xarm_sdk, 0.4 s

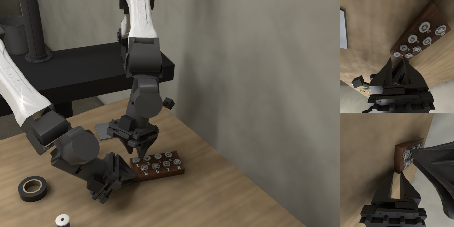R 563 93 820, 35 74 -58, 12 58 81, 18. L 518 126 849, 18 -31 -93, 87 50 0, 32. Camera 1079 -138 1444, -68 42 -60, 47 88 8
right.set_servo_cartesian([562.5, 92.5, 820.1, 125.6, 6.6, 159.5])
right.set_gripper_position(207)
left.set_servo_cartesian([518.3, 125.8, 849.4, 179.7, 21.3, 119.6])
left.set_gripper_position(363)

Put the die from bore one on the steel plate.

right.set_servo_cartesian([563.2, 94.0, 822.3, 125.1, 6.7, 159.7])
right.set_gripper_position(140)
left.set_servo_cartesian([518.0, 125.9, 847.8, 179.8, 21.2, 119.6])
